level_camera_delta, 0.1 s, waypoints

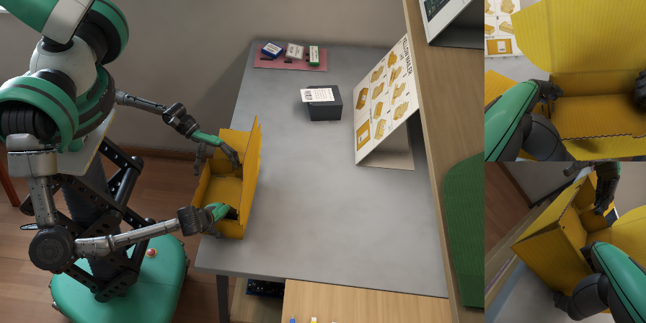R -66 1181 932, 38 92 2, 14 -8 99, 23, tips 15 31 123, 21 70 125, 4 69 125, -12 67 122, -28 69 109. L -90 1142 1143, 16 77 -62, -98 18 -3, 96, tips 15 17 121, 21 -110 121, 5 -110 123, -14 -113 118, -28 -109 99. Base. Camera 2000, -1 70 72, 100 1 0

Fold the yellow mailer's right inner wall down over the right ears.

R501501500500500500483t502514496i500491499m500495499r500499500l500498500 L500501500500500499500t500500499i500500500m493500500r497487494l493495495 B500500500
